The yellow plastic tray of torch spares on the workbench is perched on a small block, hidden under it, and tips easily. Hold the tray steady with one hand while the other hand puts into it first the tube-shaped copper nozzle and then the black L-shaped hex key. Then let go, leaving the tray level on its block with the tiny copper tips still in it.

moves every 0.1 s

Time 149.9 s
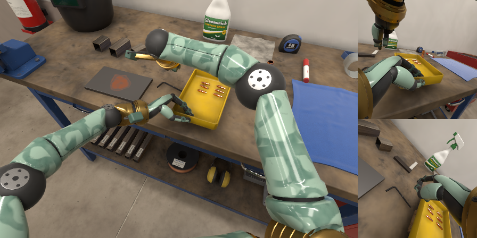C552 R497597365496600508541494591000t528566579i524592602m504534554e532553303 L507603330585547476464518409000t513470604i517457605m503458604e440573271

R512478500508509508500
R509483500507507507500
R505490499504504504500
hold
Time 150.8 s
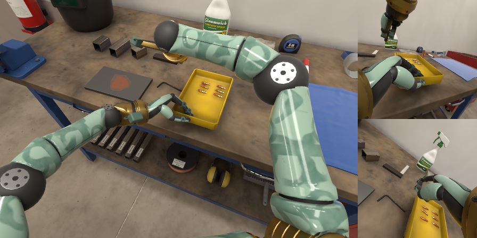C552 R500590366489598517549491587000t528565581i524592602m504534555e538549302 L507603330585547476464518409000t513470604i517457605m503458604e440573271

Rt492448526i495498502m500522544
Rt489438519i495497502m499550546
Rt488447506m499549530
Rt491467497m499533508
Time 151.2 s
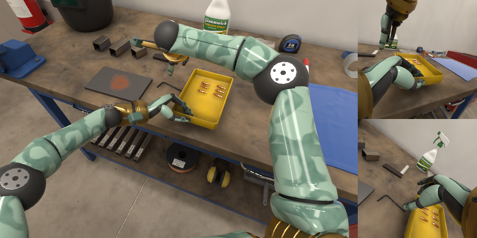C552 R500590366489598517549491587064t518505607i519590604m504573606e538549302 L507603330585547476464518409000t513470604i517457605m503458604e440573271

Rm500517499
Rm500509499
Rt499501500i499499500m500501499
R507499498501501501500t500511501i499491501m500488500
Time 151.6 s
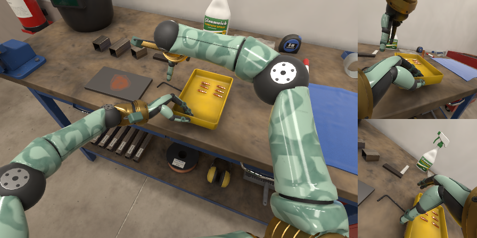C552 R500590366489598517549491587081t513490604i518589604m503588605e538549302 L507603330585547476464518409000t513470604i517457605m503458604e440573271

R517499499502501504500t500513501i500486501
R528498499503502506500t500513500i500486500m500488500
R537497499505502508500t500511500i500488500
R544497500506503509500t500505500i500495500m500495500
